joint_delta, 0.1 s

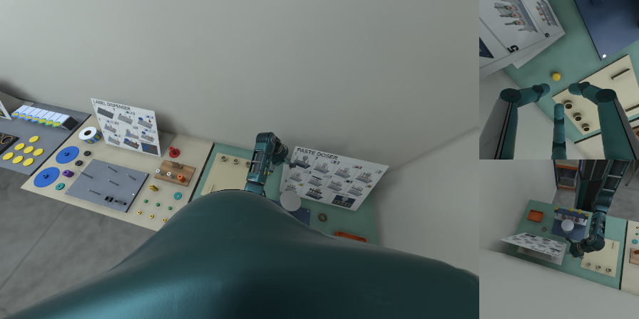R joints 23 19 86 -35 -86 -121, 458 -229 154, -1 0 -100, -8 100 0, 36, tips 0 -26 152, 23 13 152, -22 13 152. Torso joints 833. Base. Camera 95 -8 902, 49 -6 -87, -12 -99 0

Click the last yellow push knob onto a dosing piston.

R492512384486576583501t500500500i499499500m500500500 B500500500
